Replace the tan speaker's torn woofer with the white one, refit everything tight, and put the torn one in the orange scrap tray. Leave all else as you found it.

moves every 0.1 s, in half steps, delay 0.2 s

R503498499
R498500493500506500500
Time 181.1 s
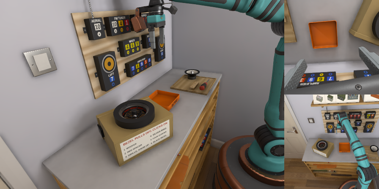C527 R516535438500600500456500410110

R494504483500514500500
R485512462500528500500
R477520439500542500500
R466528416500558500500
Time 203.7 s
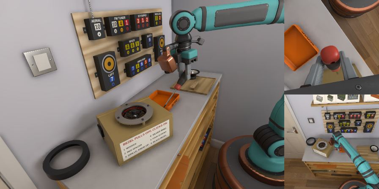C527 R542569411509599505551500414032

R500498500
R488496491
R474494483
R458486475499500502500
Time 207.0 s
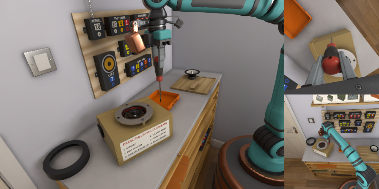C527 R511545393500600500540500408030

R481492482498634499500
R481496482498636499500
R481496484500638500500
R481496482500638500500
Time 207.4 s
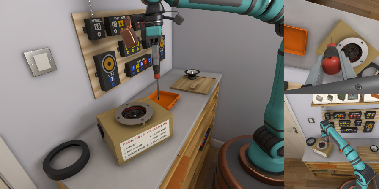C527 R508543390500600499468499405030

R481496482500638500500
R481496482500638500500
R481496482501638498500
R481496482501638498500
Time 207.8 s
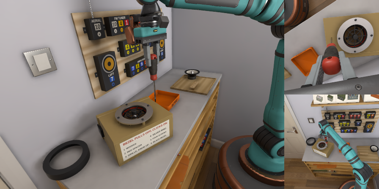C527 R505542388500600500416499445030

R481496482501638498500
R481496482500638500500
R482494485500632500500
R482496485500622500500
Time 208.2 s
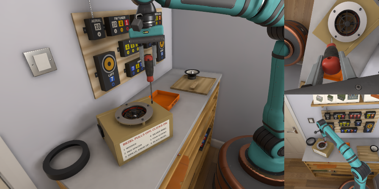C527 R502542385500600500402500518030

R485496488500600500500
R491496490500574500500
R496496494499546502500
R501496498
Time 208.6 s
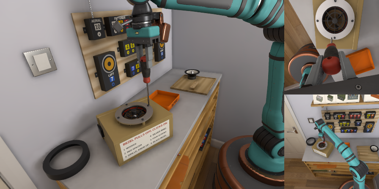C527 R499542382500600500435500576030

hold
hold
R502496501500502500500
hold
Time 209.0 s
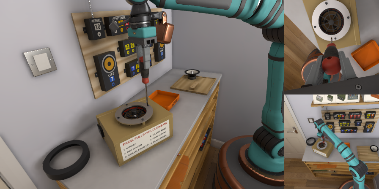C527 R498542381500600500451500587030

hold
R506502513
R508506523
R509512527
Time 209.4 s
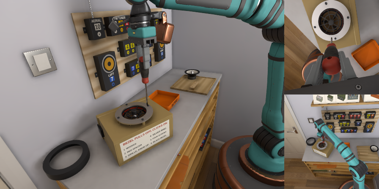C527 R498542381500600500452500588030

R508514524
R506516517
R505516510
R503516508
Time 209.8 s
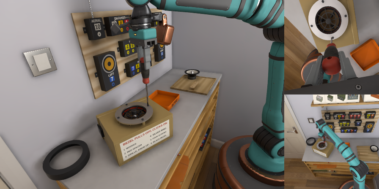C527 R498544385500600500452500588030

R500516504
hold
hold
R501510503
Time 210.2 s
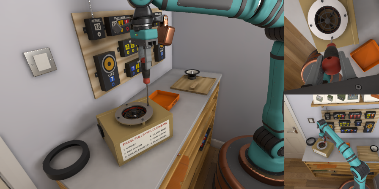C527 R499544386499600499452501588030

R501504503
R501496503
R501492503
R503490503
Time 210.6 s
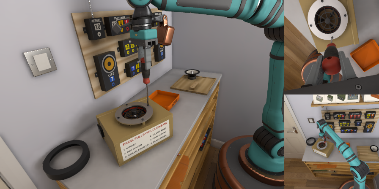C527 R499544385499600499452501588030

hold
R504494501
R500498500
R500504500
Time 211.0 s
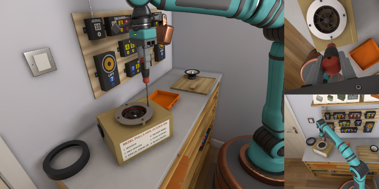C527 R498543386500600500452500588030

R500508500
hold
R504502501
hold
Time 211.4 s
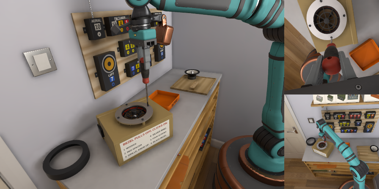C527 R498544386500600500452500588030

hold
hold
hold
R502500501
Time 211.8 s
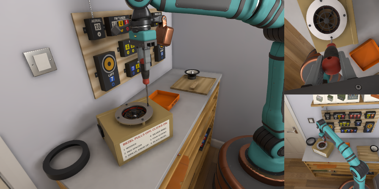C527 R498545386500600500452500588030

R502504501
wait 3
R502504501500456500500
R501504503500410500500
R499502502500374500500
R499502502500358500500
R499502502500352500500
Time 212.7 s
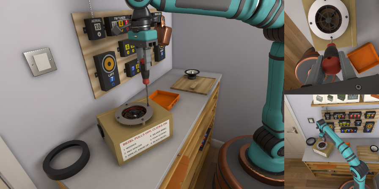C527 R498545386500600500437500578030

R500502500499352502500
R500502500499352502500
R500502500499350502500
R500502500499350502500
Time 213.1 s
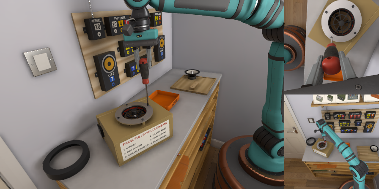C527 R498545386501600500401501511030

R501502498497350501500
R501502498497350501500
R501502498497350501500
R501502496497352501500
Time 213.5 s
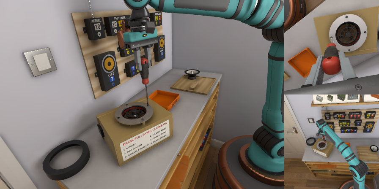C527 R497545386500600500424501435030

R501502496497352501500
R503502497498352499500
R503502497498350499500
R503502497498350499500
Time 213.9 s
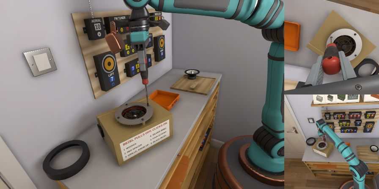C527 R497545385500600501505501400030

R505502498497350501500
R505502498498350499500
R506502500498350499500
R504502500498350499500
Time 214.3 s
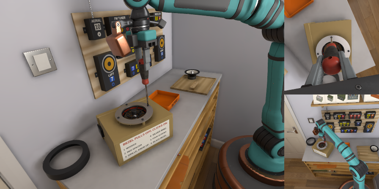C527 R497545385500600501569500428030

R506502500498352499500
R506502500498352499500
R506502502498352499500
R506502502498350499500
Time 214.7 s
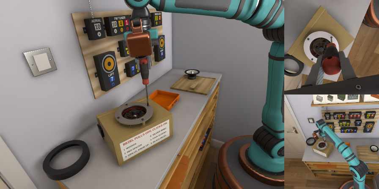C527 R498545385500600501600500501030

R503502503500350500500
R504502501500352500500
R504502501500382500500
hold
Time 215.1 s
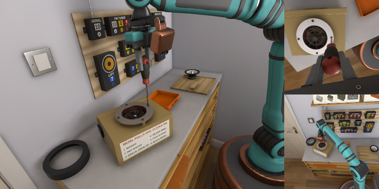C527 R498545385500600500568500573030

R502504501500466500500
hold
hold
hold
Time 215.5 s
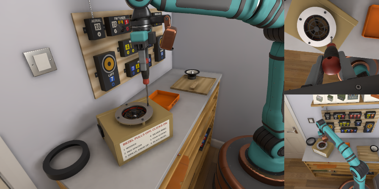C527 R498545385500600501523499597030

R504496501
R504488501498506499500
R504486501499546502500
R503486499499590502500
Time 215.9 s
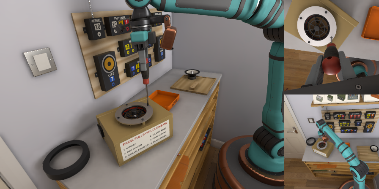C527 R498545385500600501522499597030

R503492499499624502500
R501496498500640500500
R500496500498646499500
R500496500500650500500
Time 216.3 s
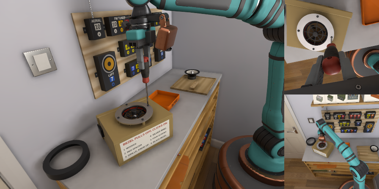C527 R498543385500600500564500577030

R502496501499650502500
R500496500499650502500
R500496500499650502500
R499498502500650500500
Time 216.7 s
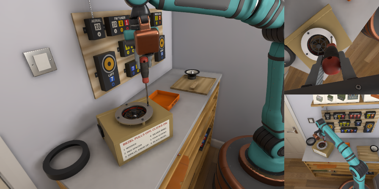C527 R498543385500600500600500505030

R501498503500650500500
R501498503500650500500
R501496503500650500500
R501496503500650500500
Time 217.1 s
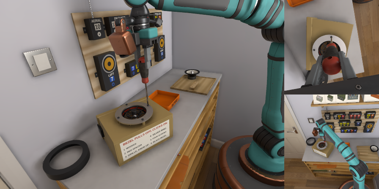C527 R497543385500600500564500423030

R502498505500650500500
R502498505502650501500
R505498504502650501500
R505496504502650501500
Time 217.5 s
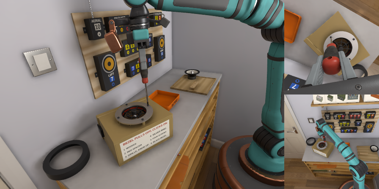C527 R497544385500600499497500400030

R505496504500650500500
R505496504500650500500
R506498502500650500500
R506498502500650500500
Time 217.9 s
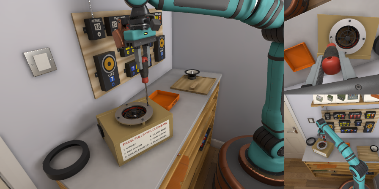C527 R497543386500600500425500434030

R506498500500646500500
R506502502500610500500
R504508501500560500500
R502508501500486500500
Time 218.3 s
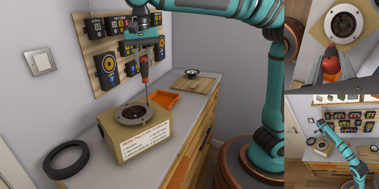C527 R498544386500600500400500509030

R500506500500424500500
R500502500500380500500
R500502500500360500500
R500502500499352502500
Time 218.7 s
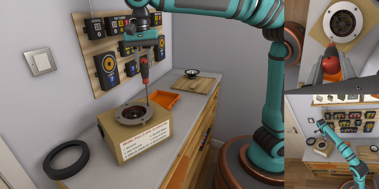C527 R498545386500600500400500502030

R501502498499348502500
R501502498497348501500
R501502498498348499500
R501502498498348499500
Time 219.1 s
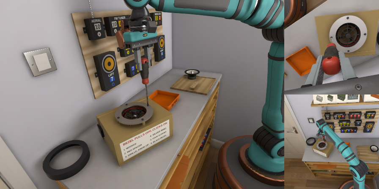C527 R497545386500600501436501423030

R501502496498348499500
R503502497498348499500
R503502497498346499500
R505502498498346499500
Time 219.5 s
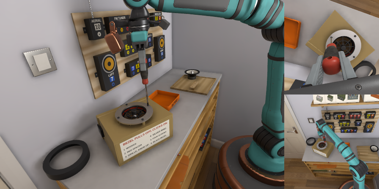C527 R497545385500600501503501400030

R505502498498346499500
R504502500498348499500
R506502500498348499500
R506502500498348499500
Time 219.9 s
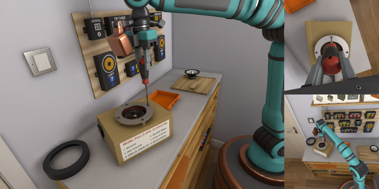C527 R497545385500600501582501443030

R506502500498348499500
R506502502498348499500
R504502501499348497500
R506502502499348497500
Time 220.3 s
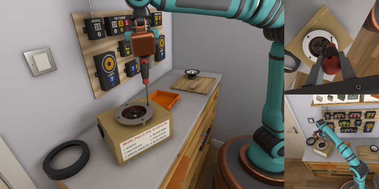C527 R498545385500600501599500511030

R505502504500346500500
R505502504500350500500
R503502503500384500500
R502502501501430498500
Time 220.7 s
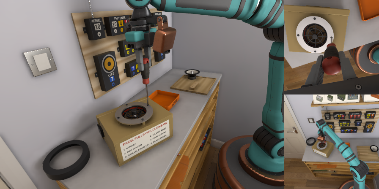C527 R498545385500600500559500581030

R502502501
hold
hold
hold
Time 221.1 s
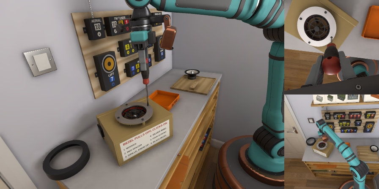C527 R498545385500600500523500597030

R504494501500498500500
R504488501500506500500
R502486501500544500500
R503488499500590500500
R503492499500624500500
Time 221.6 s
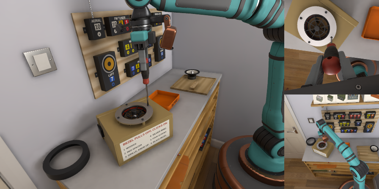C527 R498544385500600500524500597030

R503496499499640502500
R500496500499646502500
R500496500499650502500
R500496500500650500500
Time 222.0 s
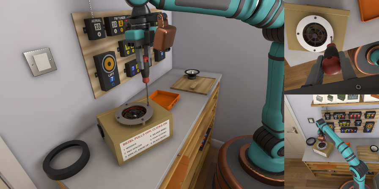C527 R498543385500600500578499563030

R500498500500650500500
R500498500500650500500
R499496502499650502500
R501496503499650502500
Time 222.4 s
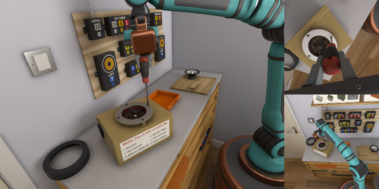C527 R498543385501600500599499485030

R501496503499650502500
R501498503500650500500
R501498503500650500500
R502498505502650501500
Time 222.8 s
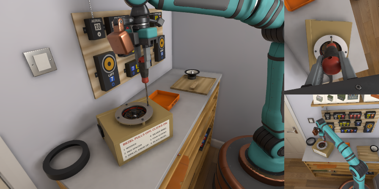C527 R497543385500600500556500417030

R502496505502652501500
R505496504500652500500
R505496504500650500500
R505498504500650500500
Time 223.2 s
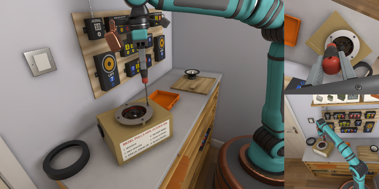C527 R497543385500600500487500401030

R506498502500650500500
R506498502500650500500
R506496502500650500500
R506496502501646498500
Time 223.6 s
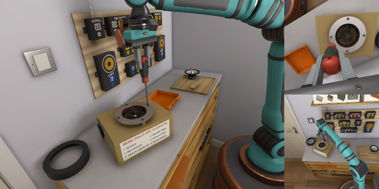C527 R497543386500600500418500443030

R506502502501610498500
R504508500500560500500
R502510501500486500500
R502504501500422500500
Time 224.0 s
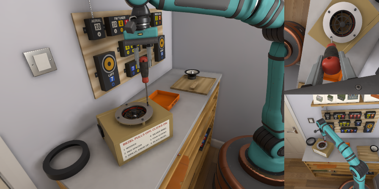C527 R498544386500600500402500521030

R500502500500380500500
R500502500500360500500
R500502500500352500500
R500502500498350499500
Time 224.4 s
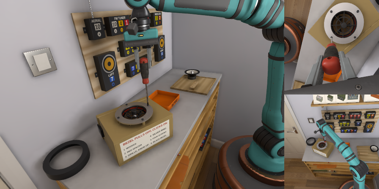C527 R498544386500600500400500493030

R501502498498348499500
R501502498498348499500
R503502497497348501500
R503502497498348499500
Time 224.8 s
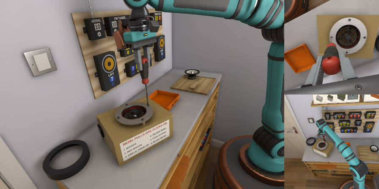C527 R497544386501600501444501417030

R503502497498348499500
R503502497498346499500
R504502500498346499500
R504502500498348499500
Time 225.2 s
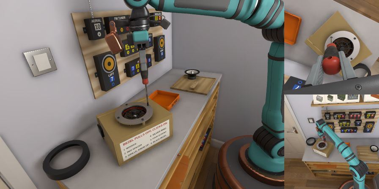C527 R497544385500600501513501401030

R504502500498348499500
R504502500498348499500
R506502500498348499500
R506502500498348499500
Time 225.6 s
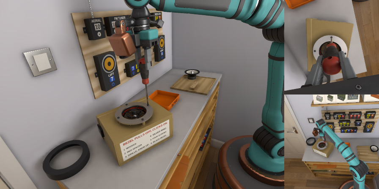C527 R497544385500600501588500452030

R506502502500348500500
R506502502501348498500
R504502501501348498500
R503502503501348498500
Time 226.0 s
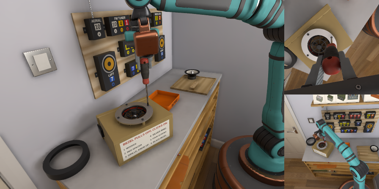C527 R498544385500600500598500522030

R503502503501350498500
R503502503500384500500
R503502503500428500500
hold
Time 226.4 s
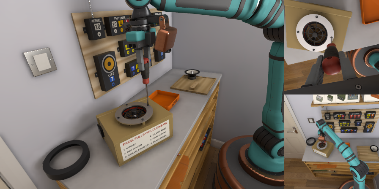C527 R498544385500600500542500591030

hold
hold
hold
R504494501
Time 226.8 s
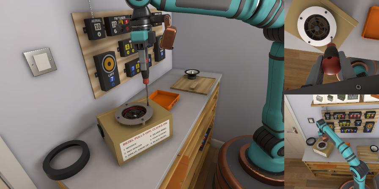C527 R498544385500600500522500598030

R504488501500508500500
R503486499500546500500
R503488499500590500500
R503492499500624500500
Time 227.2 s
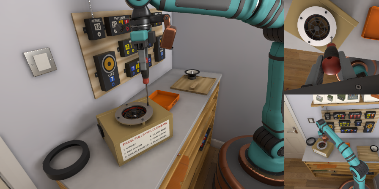C527 R498544385500600500528500596030

R503496499500642500500
R501496498499648502500
R500496500499650502500
R500496500499650502500
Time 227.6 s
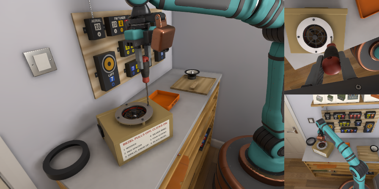C527 R498543385501600500584499554030

R500496500500650500500
R500496500500650500500
R499498502500650500500
R501498503499650502500
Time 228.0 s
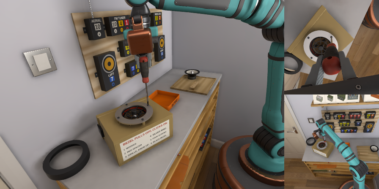C527 R498543385500600500599500485030

R500498504499650502500
R501496503500650500500
R501496503500650500500
R503496503500650500500
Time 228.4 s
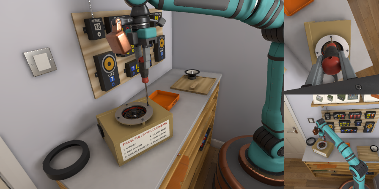C527 R497543385500600500556500417030

R502498505502650501500
R504496506502650501500
R505498504500650500500
R505498504500650500500
